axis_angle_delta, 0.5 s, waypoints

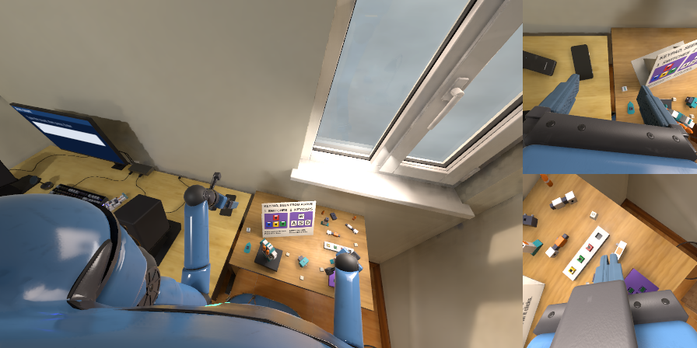R 433 -308 851, 42 -38 -83, -67 -74 0, 3. L 467 291 1039, 51 -11 -85, -21 -98 -1, 94. Base. Camera 105 21 1711, 63 18 -76, 28 -96 0

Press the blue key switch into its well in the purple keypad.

right position: -6.9 2.9 -1.4; rotation: 0.01 -0.01 -1.00 37.9; gripper: 0.0
left position: 0.0 0.0 0.0
base: 0.0 0.0 0.0
